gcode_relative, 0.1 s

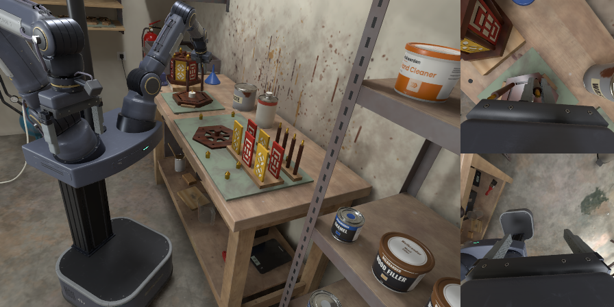R 330 -330 1187, 0 0 -100, 0 -100 0, 110. L 1 774 1051, -3 34 -94, 99 10 0, 15. Base. Camera 896 -730 1546, -35 79 -51, 89 45 10

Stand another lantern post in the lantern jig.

T2 G91 G1 X0.0 Y0.3 Z-4.7 A0.0 B0.0 C0.0 S0.0
